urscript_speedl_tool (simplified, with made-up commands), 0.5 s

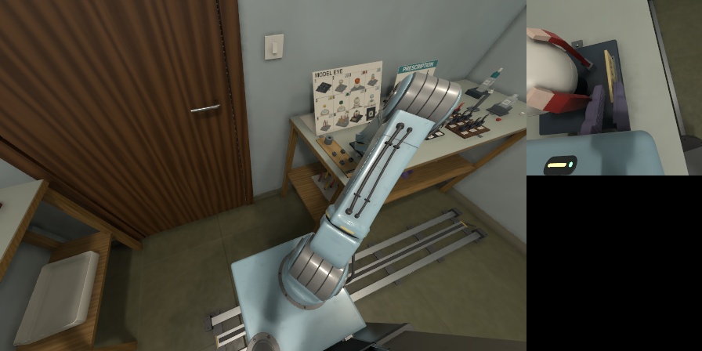R 538 559 573, 73 63 26, 35 -1 -94, 14. Base. Camera 601, 0 78 63, 100 0 0

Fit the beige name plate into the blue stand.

speedl(in_tool([0.084, 0.018, -0.069, 0.00, 0.00, 0.00]), a=5)
rq_move(205)
set_base([0.000, 0.000, 0.000])
